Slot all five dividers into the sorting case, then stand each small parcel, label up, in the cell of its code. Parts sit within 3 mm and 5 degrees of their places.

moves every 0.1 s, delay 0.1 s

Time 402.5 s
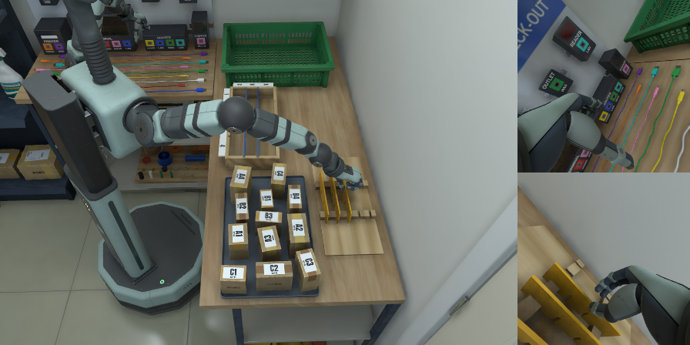C550 R577754445508600500600492503017t512525604i520553605m505554605r492534555e490667434 L384726624500600500469500405081t513510603i518411604m503411605r489410602e382634548

hold
hold
hold
R499503500
R499508499
R499514499
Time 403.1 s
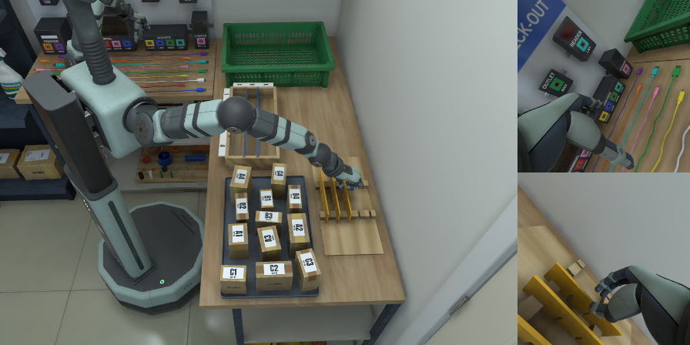C550 R577755445508600500600492503017t512525604i520553605m505554605r492534555e491668434 L384726624500600500469500405081t513510603i518411604m503411605r489410602e382634548

R499517499
R499516500
R499512500
R498506500
hold
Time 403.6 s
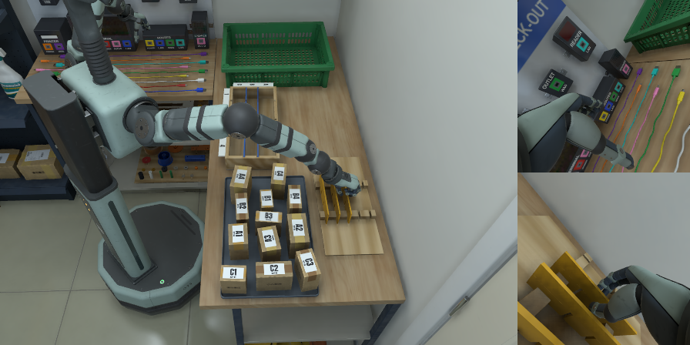C550 R577763445508600500600492503017t512525604i520553605m505554605r492534555e493672434 L384726624500600500469500405081t513510603i518411604m503411605r489410602e382634548

hold
hold
R499499500t501503500i500498500m500498500
Rt501504500i500496500m500496500
Rt500504500
Rt500504500i500496500m500496500
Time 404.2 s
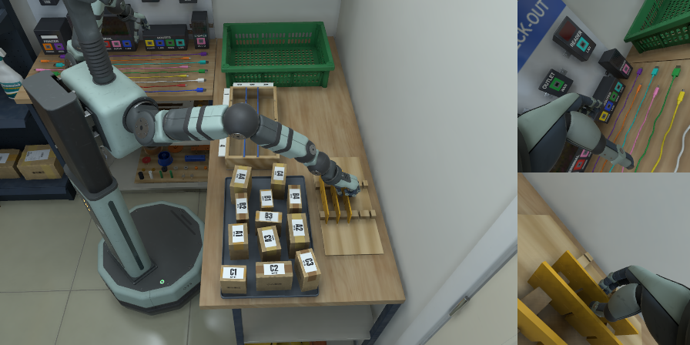C550 R577763445508600500600492503011t513528604i520551605m505552605r492534555e493673434 L384726624500600500469500405081t513510603i518411604m503411605r489410602e382634548

Rt500504500i500496500m500496500
Rt500504500i500496500m500496500
Rt500504500i500495500m500496500
Rt500504500i500495500m500496500
Rt500499500i499500500m500495500
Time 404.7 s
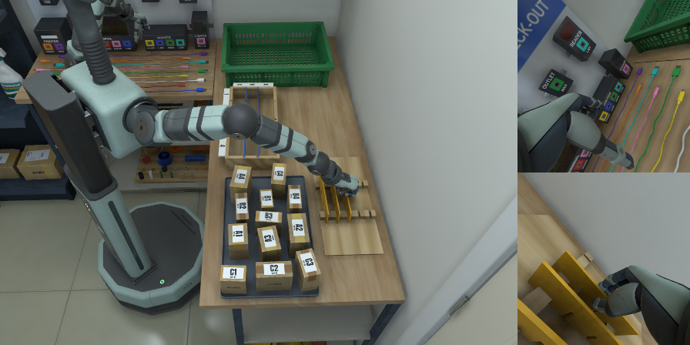C550 R577763445508600500600492503003t513532605i520546605m505547605r492534555e493673434 L384726624500600500469500405081t513510603i518411604m503411605r489410602e382634548

Rt501508497i499496498m500497498
Rt503523489i497490495m499492495r500500498
Rt505535480i496484492m498487491
R499494500t505536478i496483491m498485490r500500497
R499486500t505534479i496482491m498484490
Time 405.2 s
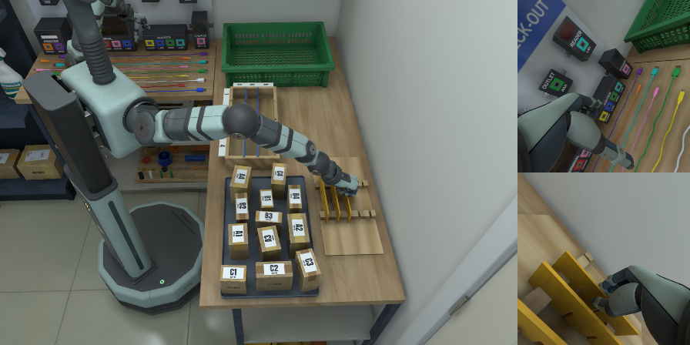C550 R577763445508600500600492503000t513534604i521544605m506545605r492534554e493672434 L384726624500600500469500405081t513510603i518411604m503411605r489410602e382634548

R498473501r500500498
R498459501r500500498
R498457500r500500498
R499466499
R499480499i497481490r500500498
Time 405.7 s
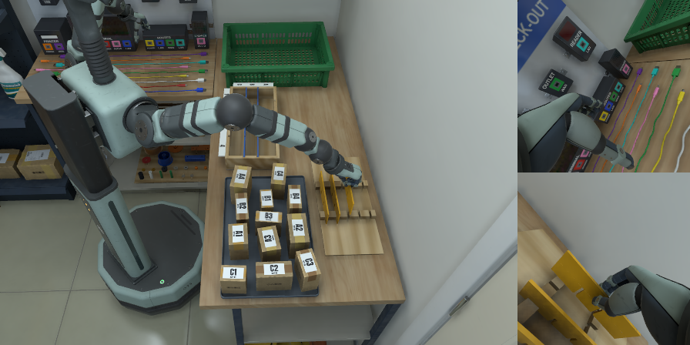C550 R577749445509600500600491503000t513535604i519545605m505545604r492534551e489664435 L384726624500600500469500405081t513510603i518411604m503411605r489410602e382634548

hold
R499497500
Rr500501498
hold
Rr500498500
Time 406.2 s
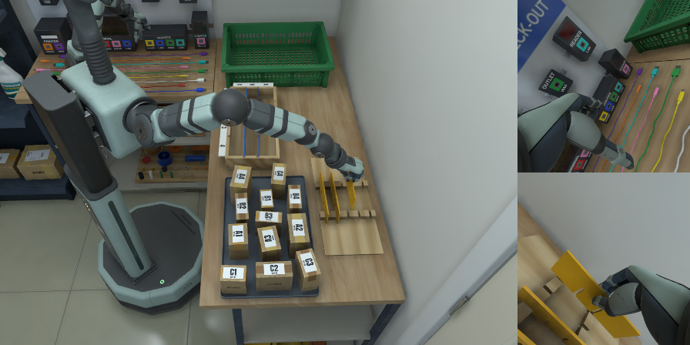C550 R577744445508600500600492503000t513535604i519545605m505545605r492534549e487662435 L384726623500600500469500405081t513510603i518411604m503411605r489410602e382634548

hold
hold
Rr500499501
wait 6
R494494506500498500500
R489491514501495500500
R480491527501489499500
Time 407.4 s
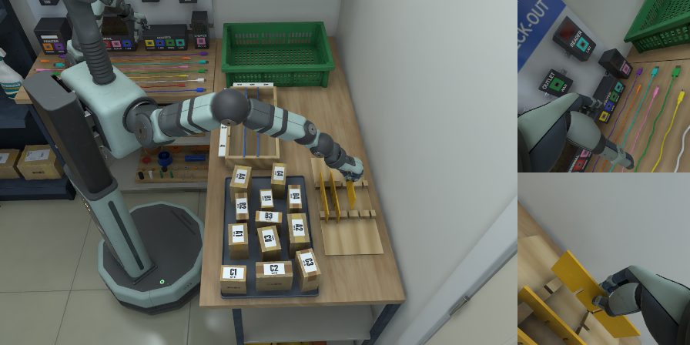C550 R576743447508600501600492505000t513535604i519545605m505545605r492532549e486660435 L384726623500600500469500405081t513510603i518411604m503411605r489410602e382634548

R472495538501485499500e490483508
R465498547501481500500e490480520
R463499552501479500500e491480526
R462500553501479500500e493484524
R462499553502479501500e494488517
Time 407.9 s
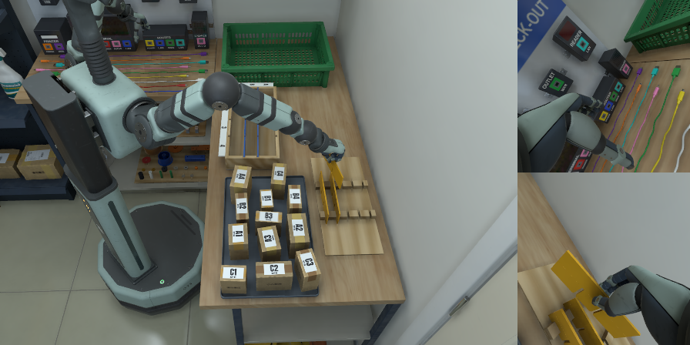C550 R561741469508600505593490534000t513535604i519545605m505545605r492532549e480650443 L384726624500600500469500405081t513510603i518411604m503411605r489410602e382634548

R462499552502479501500
R462499552502478500500
R462499553501478500500
R462499553501479501500
R463499553501479501500
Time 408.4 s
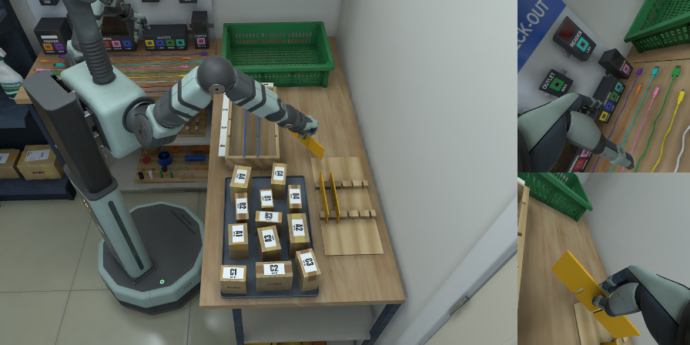C550 R542741497505599509574490567000t513535604i519545605m505545605r492532549e478647451 L384726623500600500469500405081t513510603i518411604m503411605r489410602e382634548

R463499553502479501500
R463499552501479501500
R463499552501479501500
R463499552501478501500
R463499552501479501500
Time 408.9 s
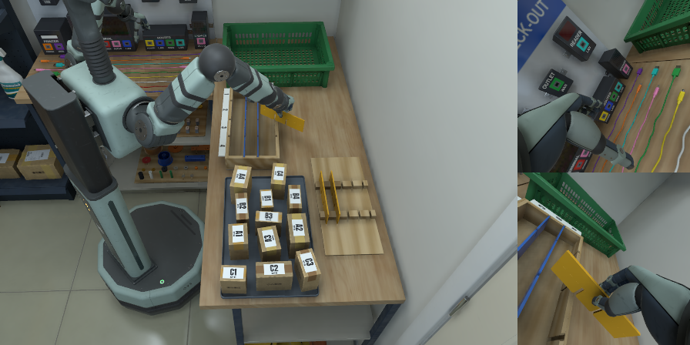C550 R525741522500599512547490587000t513535604i519545605m505545605r492532549e479646460 L384726624500600500469500405081t513510603i518411604m503411605r489410602e382634548

R463499553502479501500
R464499552501479501500
R466500549501480502500
R469502544501482501500
R476507532501487501500
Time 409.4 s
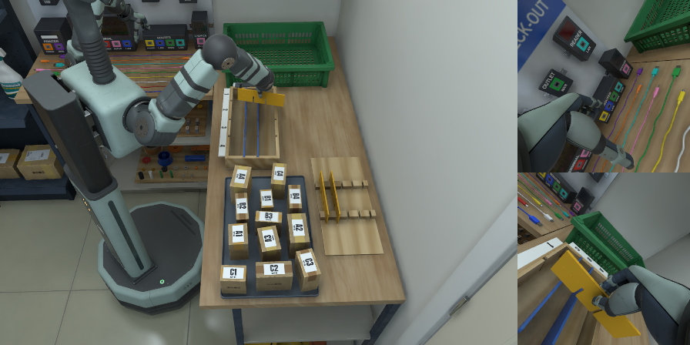C550 R504742551492599511509489599000t513535604i519545605m505545605r492532549e479651479 L384726624500600500469500405081t513510603i518411604m503411605r489410602e382634548

R485510520501492501500
R493507508
R498502501500499500500
hold
hold
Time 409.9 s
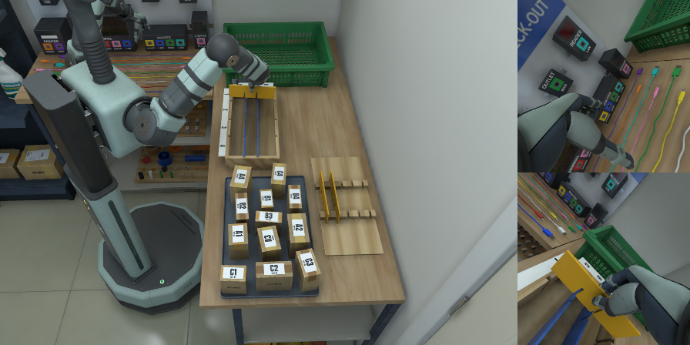C550 R499745559491599511498489599000t513535604i519545605m505545605r492532549e480654484 L384726624500600500469500405081t513510603i518411604m503411605r489410602e382634548

hold
hold
R500500499
R501500499
hold
hold
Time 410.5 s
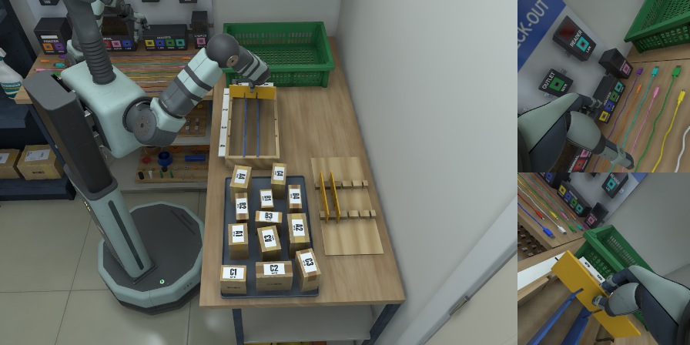C550 R499745559491599511498489599000t513535604i519545605m505545605r492532549e481654484 L384726624500600500469500405081t513510603i518411604m503411605r489410602e382634548

hold
R500499498
R501498497501500499500
R501500498
R500503499
R500506499500499501500
R500507499
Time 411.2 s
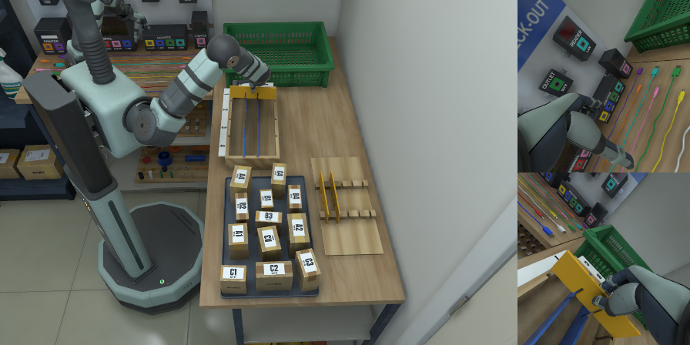C550 R500746558491599512498488599000t513535604i519545605m505545605r492532549e481655483 L384726624500600500469500405081t513510603i518411604m503411605r489410602e382634548

R500506499
R501505499
R501503499
R501502499
R500502500500501499500
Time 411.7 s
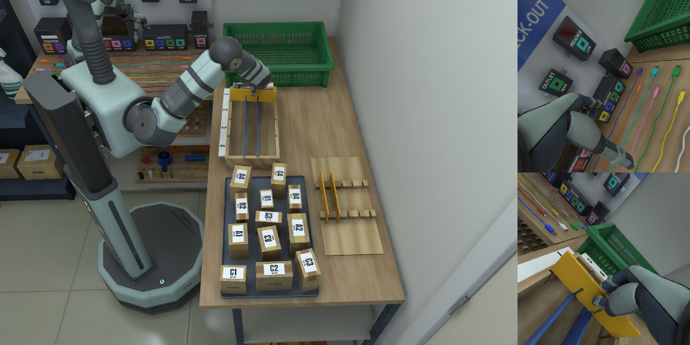C550 R501749558490599512497488599000t513535604i519545605m505545605r492532549e483657484 L384726624500600500469500405081t513510603i518411604m503411605r489410602e382634548

R499504499500501497500
R498506499500500496500
R498507499
R498505499500500498500
R499502499
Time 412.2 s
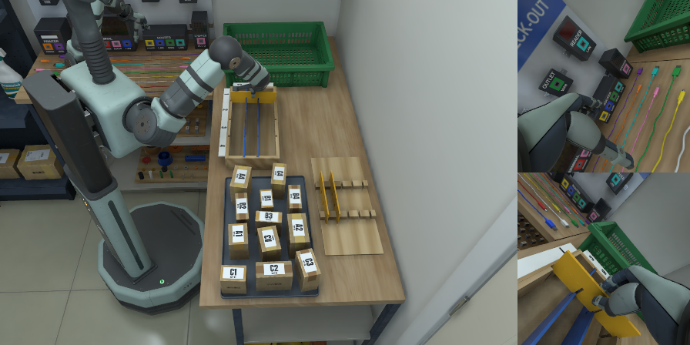C550 R500751558494599512497488599000t513535604i519545605m505545605r492532549e482657486 L384726624500600500469500405081t513510603i518411604m503411605r489410602e382634548

hold
hold
R499503500
R498508500500500499500
R498512500500500498500
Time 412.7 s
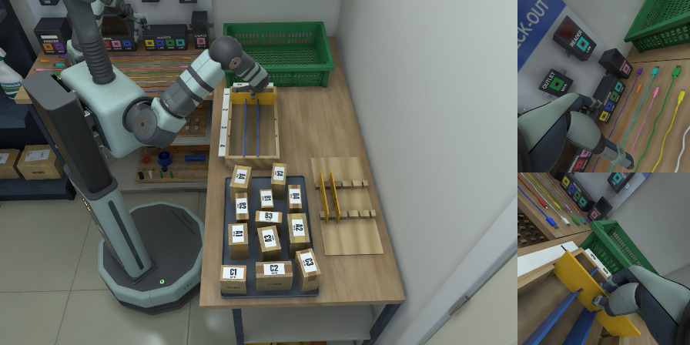C550 R500753558495599512498488599000t513535604i519545605m505545605r492532549e482658486 L384726624500600500469500405081t513510603i518411604m503411605r489410602e382634548

R498513499499500498500
R498514499
R499515499
R499512500
R499509499
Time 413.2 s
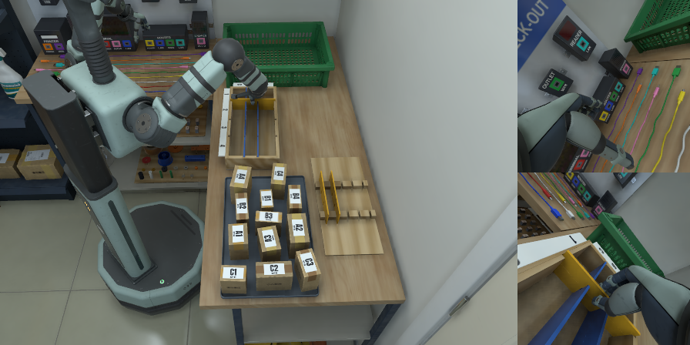C550 R500761559497599510497489599000t513535604i519545605m505545605r492532549e484663490 L384726624500600500469500405081t513510603i518411604m503411605r489410602e382634548

R499504499
hold
hold
hold
Rt504526486i497485493m499488493
Rt501509496i499495498m500496498
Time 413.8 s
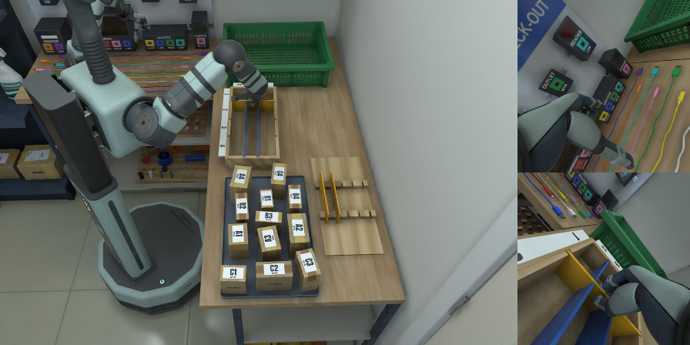C550 R500762559497599511497489599000t513535604i520545605m505545605r492532549e484663490 L384726624500600500469500405081t513510603i518411604m503411605r489410602e382634548

Rt500499500i499500500m501500500
Ri498501500m502501500
Ri499501500m501501500
Rt500500499i499501500m500501500
Rt500498500i500503500m500503500
Rt500493500i500507499m500507499r500501502
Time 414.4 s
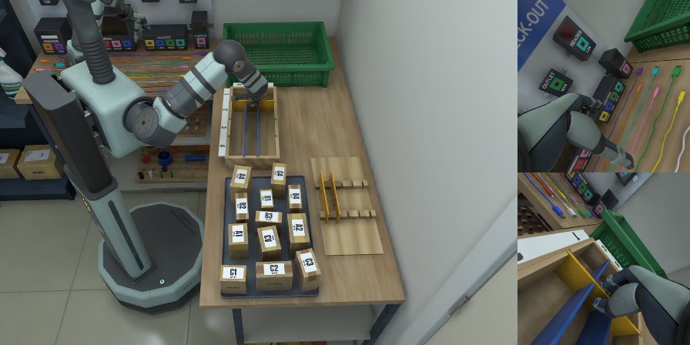C550 R500762558497599511497489599003t513532604i519548606m506547605r492532549e484663490 L384726624500600500469500405081t513510603i518411604m503411605r489410602e382634548

Rt500492501m500507500r500501504
Rt500495501m500504501
R499498500r500501504
R499492500
R500483500i501500501r500501502
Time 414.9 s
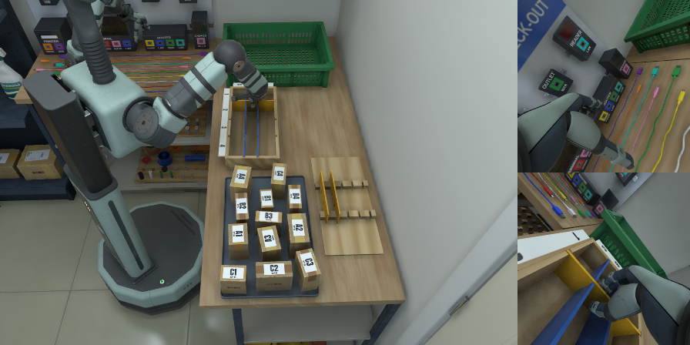C550 R500761559497599511497489599016t513525605i519554605m506553606r492533554e484663490 L384726624500600500469500405081t513510603i518411604m503411605r489410602e382634548

R500467499
R500455497500501500500
R504453490500503499500
R510461481500507500500
R519476468500513500500
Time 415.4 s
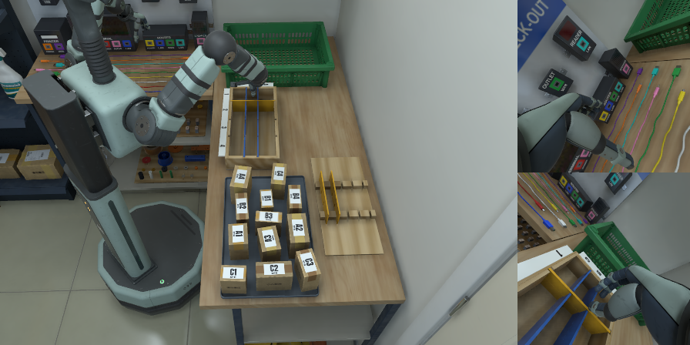C550 R501744556498599511500489599016t513525605i520554606m505553606r492534555e478652484 L384726624500600500469500405081t513510603i518411604m503411605r489410602e382634548

R526488455500518500500
R530496447500520500500
R532499444500521500500
R532500444499522499500e500495466
R532499444499522499500e498496469
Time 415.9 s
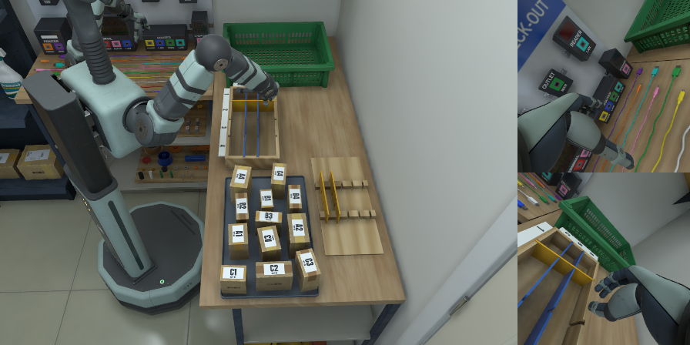C550 R516739532502599511533489594016t513525605i520554606m505553606r492534555e476645467 L384726624500600500469500405081t513510603i518411604m503411605r489410602e382634548

R532499445499522500500e497498473
R532499445499522500500
R532500445499522500500
R532499444499522500500
R532499444499522500500e499499493
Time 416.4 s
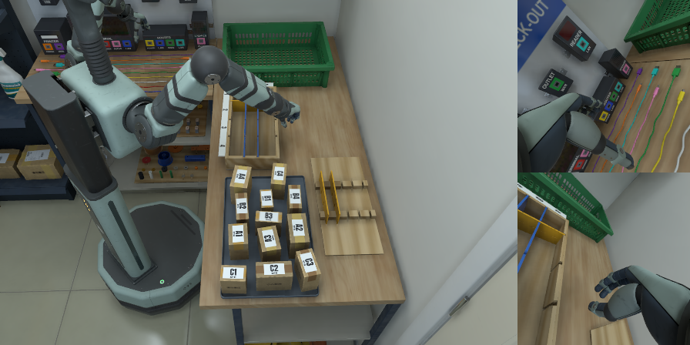C550 R533739503505599509567490574016t513525605i520554606m505553606r492534555e475644452 L384726624500600500469500405081t513510603i518411604m503411605r489410602e382634548

R532500444499522500500e500498512
R533499444499522499500e503500521
R532499446499522499500e506504510
R532499445499522500500e509507497
R532500443500522500500
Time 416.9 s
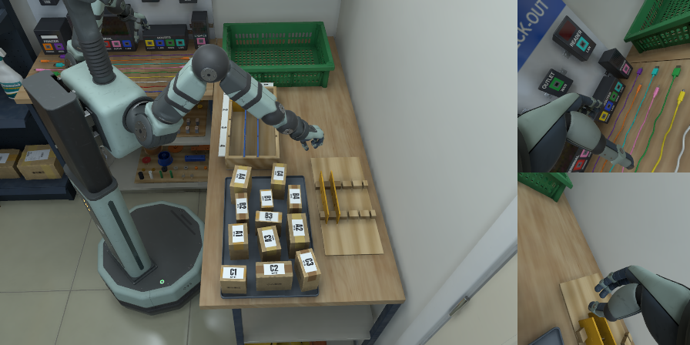C550 R552739471508600504592491539016t513525605i520554606m505553606r492534555e476645453 L384726624500600500469500405081t513510603i518411604m503411605r489410602e382634548

R532503443500522500500
R531510447499521500500
R526522456499518500500
R519532466499514500500
R510531480499509499500
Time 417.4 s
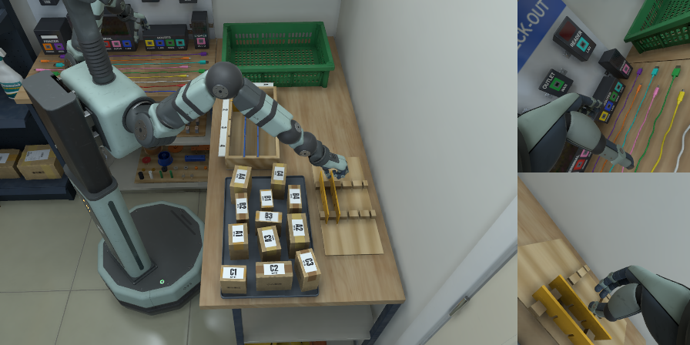C550 R567748446508600501600492506016t513525605i520554606m505553606r492534555e486655448 L384726624500600500469500405081t513510603i518411604m503411605r489410602e382634548

R504521491
R500509498
R498502500500500500500
hold
hold
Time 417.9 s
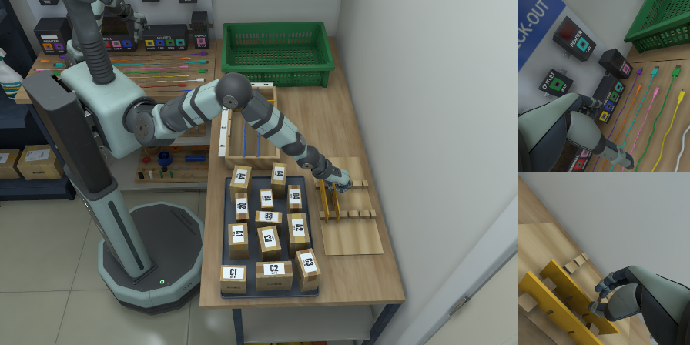C550 R568754444509600500600491503016t513525605i520554606m505553606r492534555e489659447 L384726624500600500469500405081t513510603i518411604m503411605r489410602e382634548

hold
R499499500
hold
R498498501
hold
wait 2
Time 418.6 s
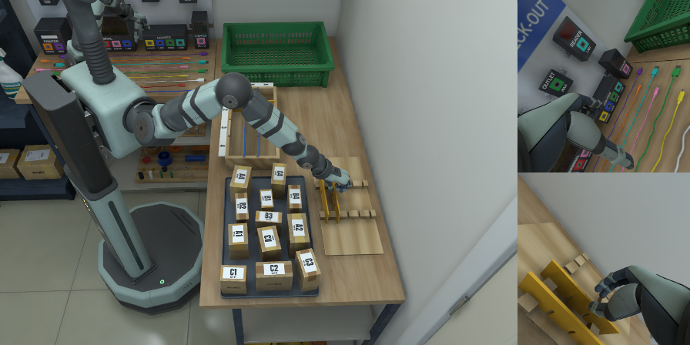C550 R568754444508600500600492503016t513525605i520554606m505553606r492534555e489659447 L384726624500600500469500405081t513510603i518411604m503411605r489410602e382634548

R498503500
R498508501
R498514501
R499517500
R499516500
R499511500
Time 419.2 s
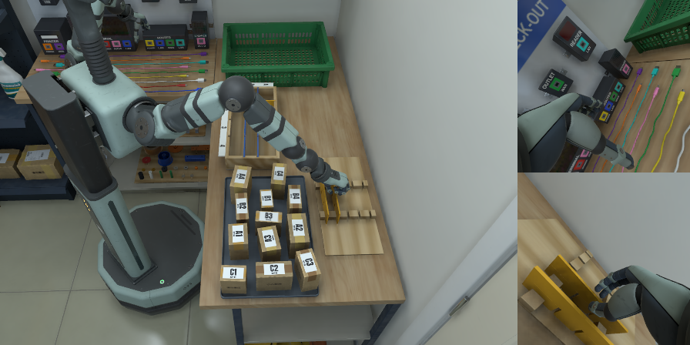C550 R568760444508600500600492503016t513525605i520554606m505553606r492534555e492663447 L384726624500600500469500405081t513510603i518411604m503411605r489410602e382634548

R498506500
hold
hold
R499498500
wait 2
Rt500505500i500495500m500496500
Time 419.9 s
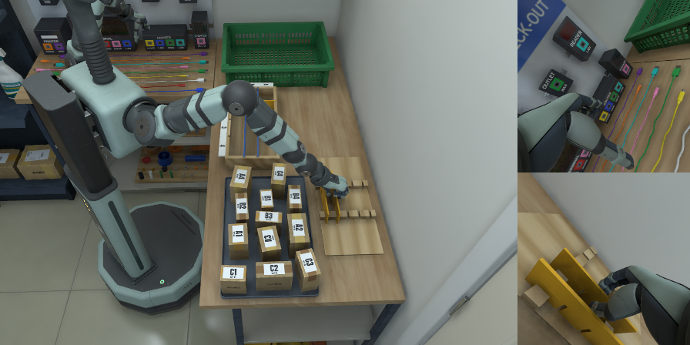C550 R568763444508600500600492503016t513525605i520554606m505553606r492534555e492665447 L384726624500600500469500405081t513510603i518411604m503411605r489410602e382634548

Rt500506500i500494500m500494500
Rt500506500i500493500m500494500
Rt500506499i500493499m500494499
Rt500506499i500493499m500494499
Rt500504500m500495500
